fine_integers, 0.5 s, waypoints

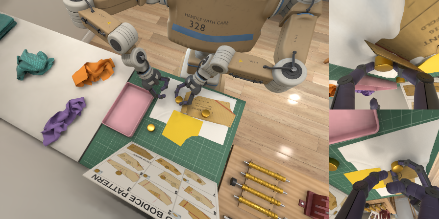R 393 -152 866, 10 41 -91, -90 43 9, 0, tips 0 0 146, 0 11 108. L 372 -82 801, 40 -47 -79, 76 65 0, 28, tips 0 22 145, 0 -23 146. Base. Camera 682 -25 1522, -31 -15 -94, -25 97 -7
39270,-15247,86561,-14627,23834,4310,0,0,-39,14624,0,1148,10809,37179,-8197,80076,10520,22885,-3607,2824,0,2218,14519,0,-2265,14580,0,0,0

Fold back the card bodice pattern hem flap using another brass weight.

39269,-15247,86563,-14629,23837,4304,0,0,-2,14621,0,1134,10793,37178,-8185,80114,10518,22886,-3613,1352,0,277,13791,0,728,13250,5,-5,0
